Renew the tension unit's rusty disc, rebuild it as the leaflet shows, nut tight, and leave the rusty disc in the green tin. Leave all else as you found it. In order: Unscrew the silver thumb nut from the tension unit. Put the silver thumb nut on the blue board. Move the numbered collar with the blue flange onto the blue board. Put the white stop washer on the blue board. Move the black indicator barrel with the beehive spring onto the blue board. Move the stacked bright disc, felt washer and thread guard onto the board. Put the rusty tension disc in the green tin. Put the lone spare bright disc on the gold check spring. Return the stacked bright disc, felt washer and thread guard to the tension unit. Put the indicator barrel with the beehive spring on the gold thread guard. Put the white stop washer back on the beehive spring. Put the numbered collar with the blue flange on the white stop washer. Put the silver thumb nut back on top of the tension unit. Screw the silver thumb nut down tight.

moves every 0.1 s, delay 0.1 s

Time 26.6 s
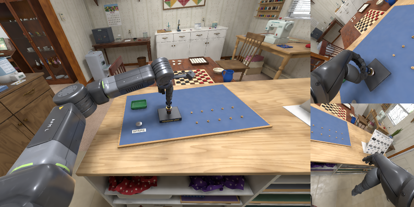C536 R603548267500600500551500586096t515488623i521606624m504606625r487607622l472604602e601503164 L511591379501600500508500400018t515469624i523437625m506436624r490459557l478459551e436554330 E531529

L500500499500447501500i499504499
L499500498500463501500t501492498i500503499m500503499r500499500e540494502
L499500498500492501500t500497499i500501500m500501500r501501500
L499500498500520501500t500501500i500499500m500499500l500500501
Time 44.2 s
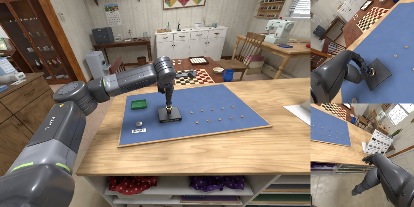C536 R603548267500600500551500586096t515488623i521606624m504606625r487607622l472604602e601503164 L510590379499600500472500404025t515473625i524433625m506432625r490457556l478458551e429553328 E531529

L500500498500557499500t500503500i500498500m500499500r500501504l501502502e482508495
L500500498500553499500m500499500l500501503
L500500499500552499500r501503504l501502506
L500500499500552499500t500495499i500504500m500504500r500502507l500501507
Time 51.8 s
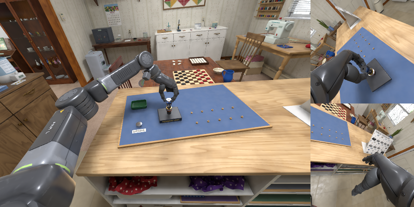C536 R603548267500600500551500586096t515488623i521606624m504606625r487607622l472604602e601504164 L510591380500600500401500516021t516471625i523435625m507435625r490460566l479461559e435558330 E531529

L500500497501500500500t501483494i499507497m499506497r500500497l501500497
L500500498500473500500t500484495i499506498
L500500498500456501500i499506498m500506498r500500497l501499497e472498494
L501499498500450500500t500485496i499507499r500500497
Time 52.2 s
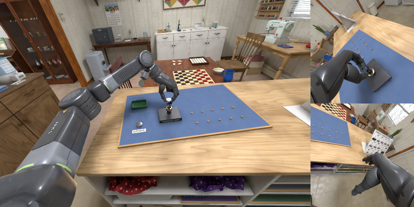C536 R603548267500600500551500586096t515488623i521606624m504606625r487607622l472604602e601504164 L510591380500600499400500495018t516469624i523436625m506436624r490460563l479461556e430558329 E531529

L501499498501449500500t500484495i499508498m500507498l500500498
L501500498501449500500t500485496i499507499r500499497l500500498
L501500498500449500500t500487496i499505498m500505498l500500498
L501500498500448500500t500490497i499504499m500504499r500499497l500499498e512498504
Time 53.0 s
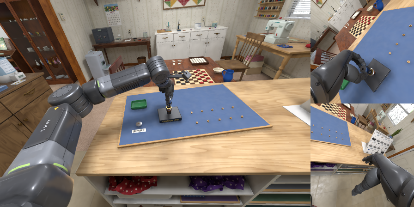C536 R603548267500600500551500586096t515488623i521606624m504606625r487607622l472604602e601503164 L511590379501600500489500401019t514470624i524436625m506435625r490458557l478459551e432553329 E531529

L500500499500465501500
L499499498500481501500t501492498
Lt501490497m500504498
Lt501488497i499504499m500505498
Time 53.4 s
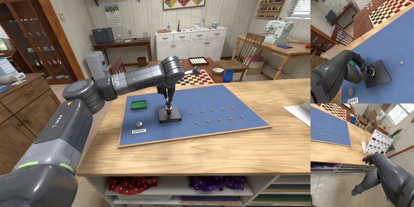C536 R603549267500600500551500586096t515488623i521606624m504606625r487607622l472604602e601503164 L510590380500600501521501402019t514470624i524437625m506435625r490458556l478459551e439551331 E531529

hold
Lt501488497m500506498
L500493498i499505499r499499499
L501486498t501489497
L509482496500502500500t501490497m500505498
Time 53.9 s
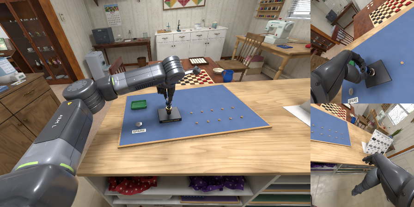C536 R603549267500600500551500586096t515488623i521606624m504606625r487607622l472604602e601503164 L510588380500600500521501402018t515469624i524436625m506435625r490457556l478459551e440550330 E531529

L520486494500505500500t501491498i499504499
L529492492500508500500
L533498492500509500500t501492498i500503499e525496501
L533504491500509500500m500504498
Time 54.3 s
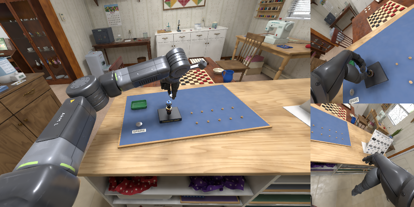C536 R603549267500600500551500586096t515488623i521606624m504606625r487607622l472604602e601504164 L518584378500600500514500401018t515469624i523437625m506435625r489457556l478458551e446548331 E531529

L533508491500509500500t500493498m500504499
L533512490500509500500i499502499
L531515491500509500500
L531516491500509499500t501493498i499503499
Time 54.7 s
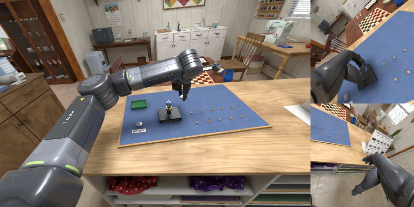C536 R603548267500600500551500586096t515488623i521606624m504606625r487607622l472604602e601503164 L531587375499600500502500400019t514469624i524436625m507435625r489457556l478458551e455549331 E531529

L531516492501509499500t501491498m500505498
L531516492501509500500t501490497i499504499
L530516492501509500500i499505499m500506497
L530517491500509500500e525508496
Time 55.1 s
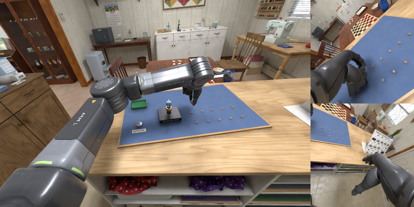C536 R603548267500600500551500586096t515488623i521606624m504606625r487607622l472604602e601503164 L543593373500600500490500401018t515469624i523436625m507435625r489457556l478458551e463552330 E531529

L530517491500508500500e525507495
L530517492500508500500t501489497
L530517492500509499500
L530517492500509499500
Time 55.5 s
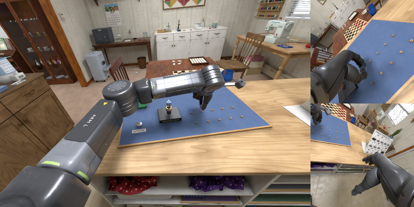C536 R603548267500600500551500586096t515488623i521606624m504606625r487607622l472604602e601503164 L555599370499600500478500402018t515469624i523437625m507435624r489457556l478458551e472555329 E531529

L530516491501509499500
L530516491501509500500
L529516491500509500500
L527515492500508500500
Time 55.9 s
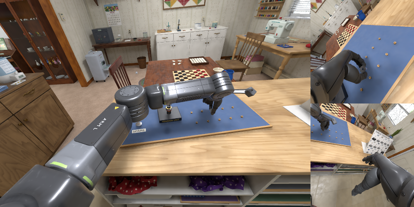C536 R603548267500600500551500586096t515488623i521606624m504606625r487607622l472604602e601503164 L566606368500600500466500406018t515469624i523437625m507435624r489457556l478458551e481559326 E531529

L523513493500506500500
L514508495501504499500
L506503497
hold
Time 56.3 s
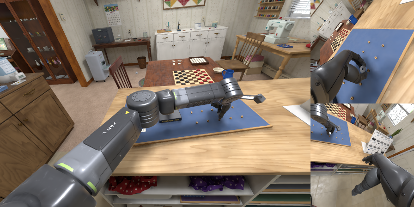C536 R603548267500600500551500586096t515488623i521606624m504606625r487607622l472604602e601503164 L574610366500600500459500409018t515469624i523437625m507435624r489457556l478458551e486561323 E531529

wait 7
L499500498
hold
hold
L499501497
hold
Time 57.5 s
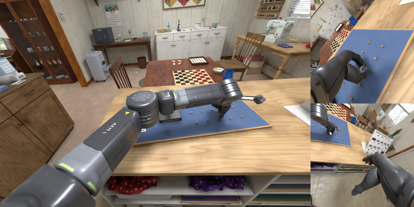C536 R603548267500600500551500586096t515488623i521606624m504606625r487607622l472604602e601503164 L574610366500600500459500409018t515469624i523437625m507435624r489457556l478458551e486561323 E531529

hold
L500505497t502489497i500504499m499506498
L500510496e506503497
L500513496
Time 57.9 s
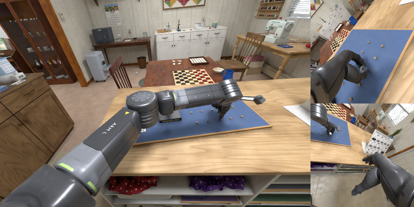C536 R603548267500600500551500586096t515488623i521606624m504606625r487607622l472604602e601503164 L574611366500600500459500409018t515469624i524437625m506435625r489457556l478458551e486562323 E531529

L500510497
L499507498
L499503498
hold
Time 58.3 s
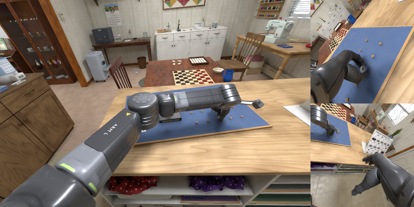C536 R603548267500600500551500586096t515488623i521606624m504606625r487607622l472604602e601503164 L574615366500600500459500409018t515469624i524437625m506436624r489457556l478458551e486563323 E531529

hold
L500500498500499500500t501495499i500502499m500503499
Lt500501500i500501500m500501500
Li500499500m500499500
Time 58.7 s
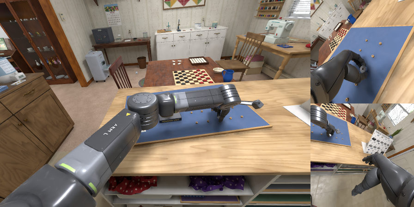C536 R603548267500600500551500586096t515488623i521606624m504606625r487607622l472604602e601503164 L574615366500600500460500408019t516470624i524436625m506436625r489457556l478458551e486563323 E531529

Lt500501500i500498500m500498500
L499500498t500501500i500497500m500497500
Lt500502500i500497500m500497500
Lt500505500i500496500m500496500r500502504l500501502
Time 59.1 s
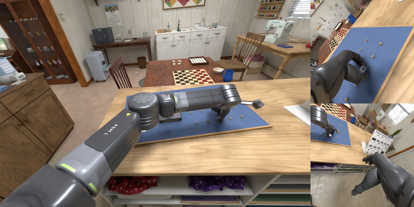C536 R603548267500600500551500586096t515488623i521606624m504606625r487607622l472604602e601503164 L574615366500600500460500408024t515472624i524433625m506432625r489457556l478458551e486563323 E531529

Li500496500r500501503l501502505
L499494498r500502507l500501504
L499484498i500499500
L490475500t500501500i500499500r500500504l500500502
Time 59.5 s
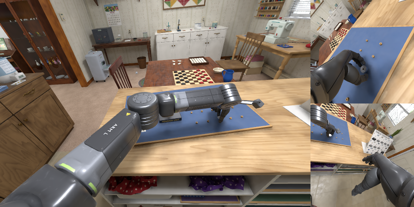C536 R603548267500600500551500586096t515488623i521606624m504606625r487607622l472604602e601503164 L574612366501600500460500408031t515476624i524430625m506430625r490459562l478460556e485561323 E531529

L475472503t500502500m500499500r500500502
L460473507r500500502l501500502
L452476509i500499500e458489514
L449479509r500500502l501500502e456489512
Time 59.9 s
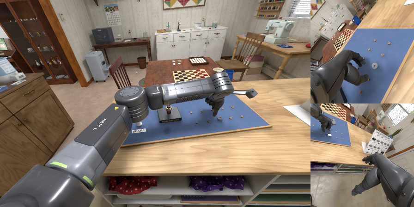C536 R603548267500600500551500586096t515488623i521606624m504606625r487607622l472604602e601503164 L561602368501600501460501408034t515478624i524429625m506429625r490459565l478460558e472557329 E531529

L448479509t500501500m500499500
L447480510
L447479510i500499500l500501501
L448480510
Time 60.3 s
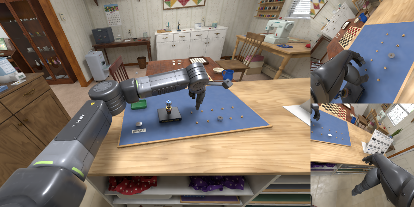C536 R603548267500600500551500586096t515488623i521606624m504606625r487607622l472604602e601503164 L541594373501600501460501408035t515478624i524428625m506428625r490459566l479461559e453553331 E531529

L447481510t500501500m500499500e458494498
L447484510499501501500e459495496
L447489510e460498494
L454494508
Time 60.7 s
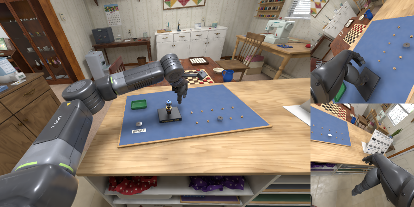C536 R603548267500600500551500586096t515488623i521606624m504606625r487607622l472604602e601503164 L520587377500600500459500409037t515479624i524427625m506427625r490459566l478461560e434551330 E531529

L464497506
L478500503
L490501500
hold
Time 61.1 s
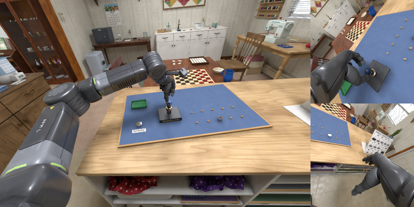C536 R603548267500600500551500586096t515488623i521606624m504606625r487607622l472604602e601503164 L510587379500600500459500409037t515479624i524427625m506427625r490459566l478461560e426552328 E531529

hold
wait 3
L501500499
hold
hold
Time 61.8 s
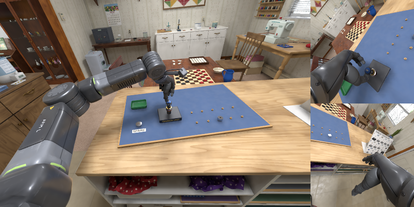C536 R603548267500600500551500586096t515488623i521606624m504606625r487607622l472604602e601503164 L510586380500600500459500409037t515479624i524427625m506427625r490459566l478461560e426552328 E531529

hold
L500505498
L500510498
L500516498
L501518498
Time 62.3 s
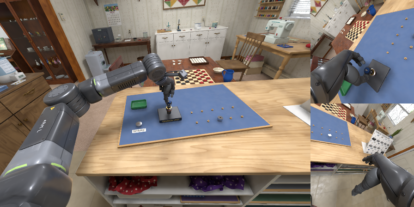C536 R603548267500600500551500586096t515488623i521606624m504606625r487607622l472604602e601503164 L510590380500600500459500409037t515479624i524427625m506427625r490459566l478461560e426553328 E531529

L501517498
L500513498t500498500i500502500m500502500
L500508498t500496500i500504500m500504500
L500504498t500496500i500504500
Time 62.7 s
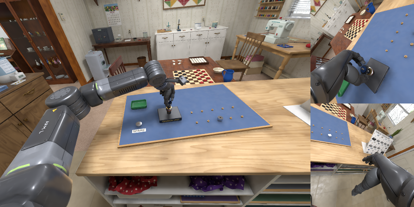C536 R603548267500600500551500586096t515488623i521606624m504606625r487607622l472604602e601503164 L510595380500600500459500409033t515478624i524429625m506429625r490459566l478461560e425556328 E531529

L501501498t500496500i500504500m500504500
Lt500497500i500504500m500504500
Lt500497500i500504500m500504500
Lt500499500i499500500m500499500
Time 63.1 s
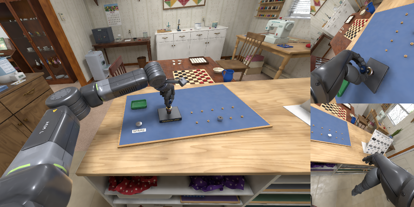C536 R603548267500600500551500586096t515488623i521606624m504606625r487607622l472604602e601503164 L510595380500600500459500409026t515475624i524433625m506433625r490459566l478461560e426556328 E531529

Lt500495499i499501499m500501499r500500498l501500499
L500498498t501491498i499503499m500503499r500500497l501500497
L500494498t501491498m500504499
L500490498t501491498i500505499m500505499r500500497l501500497
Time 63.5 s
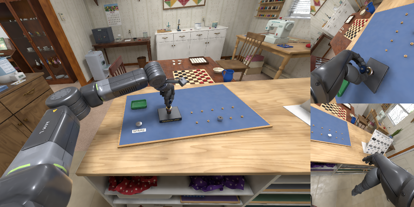C536 R603548267500600500551500586096t515488623i521606624m504606625r487607622l472604602e601503164 L510594379500600500459500409025t515473624i524433625m506433625r490460564l479461557e426555328 E531529

L500489498r500500497l501499497
L500490498i499506499
L500492498t500491498m500505498r500500497l500500498
L500493498t500490498m500506498l500500498
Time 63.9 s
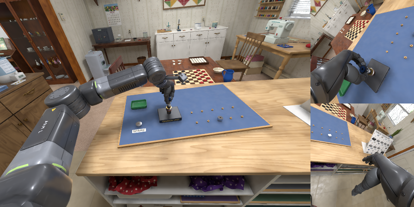C536 R603548267500600500551500586096t515488623i521606624m504606625r487607622l472604602e601503164 L510591379500600500459500409024t515473624i524434625m506433625r490460561l479460554e426554328 E531529

L501494498r500499497l500500498e505495501
L500493498r500499497l500499498
L500491498
L505490496
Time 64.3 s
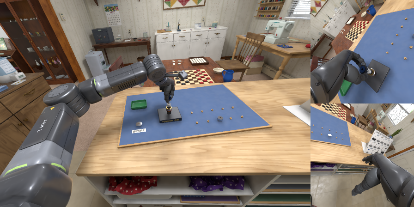C536 R603548267500600500551500586096t515488623i521606624m504606625r487607622l472604602e601503164 L510588379500600500459500409024t515473624i524434625m506433625r490459557l478460552e426552328 E531529

L514488492r500499499l500499499
L522491488
L527496485
L529504484r500499499l500499500
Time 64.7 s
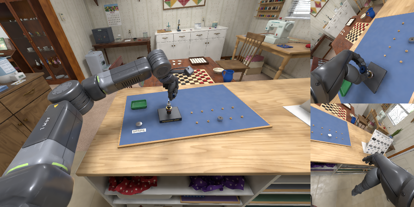C536 R603548267500600500551500586096t515488623i521606624m504606625r487607622l472604602e601503164 L517584376500600500459500409024t515473624i524434625m506433625r490458557l478459551e432551329 E531529

L529511484
L526518485
L524522487
L522524487e520508503
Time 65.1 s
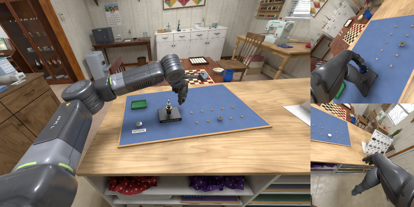C536 R603548267500600500551500586096t515488623i521606624m504606625r487607622l472604602e601503164 L528590371500600500459500409024t515473624i524434625m506433625r490457556l478458551e440553331 E531529

L521525488e519508502
L520525488
L520525489
L520526489
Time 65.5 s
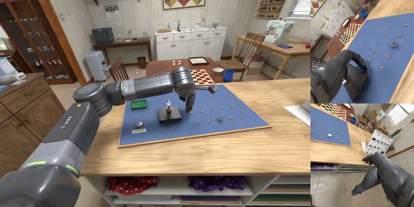C536 R603548267500600500551500586096t515488623i521606624m504606625r487607622l472604602e601503164 L536600367500600500459500409024t515473624i524434625m506433625r490457556l478458551e446556332 E531529

L520526488
L519524489501500500500
L517522490
L513515492
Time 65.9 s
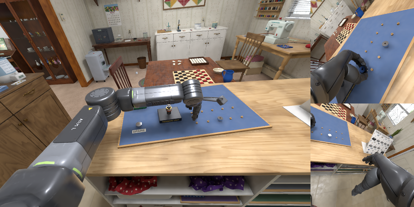C536 R603548267500600500551500586096t515488623i521606624m504606625r487607622l472604602e601503164 L543609364500600500459500409024t515473624i524434625m506433625r490457556l478458551e453561331 E531529

hold
hold
hold
hold
hold
